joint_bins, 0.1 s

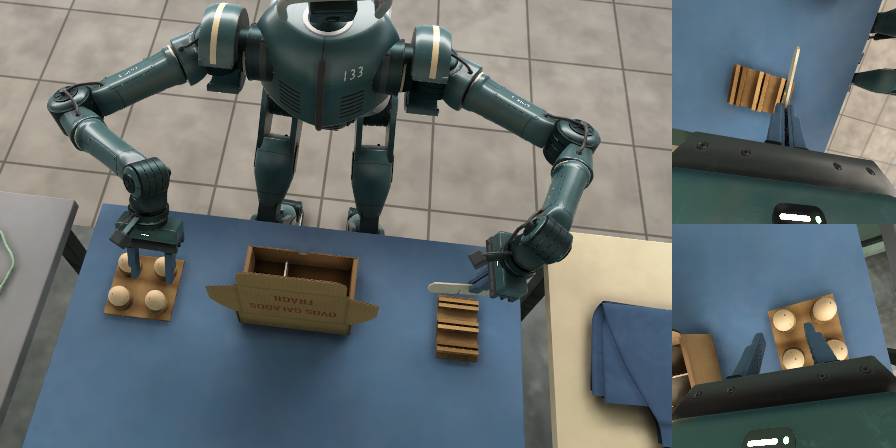R joints 81 57 -64 110 -112 91 51, 525 -270 89, 49 -2 -87, -4 -100 0, 55. L joints 93 63 -73 86 -73 100 -59, 483 336 113, 2 -32 -95, -100 -6 -1, 2. Torso joints 242. Base. Camera 959 85 1189, -47 -2 -88, -11 99 4

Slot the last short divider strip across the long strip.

128 128 128 128 128 128 128 127 129 128 129 138 126 124 151 9 127 128 128 128
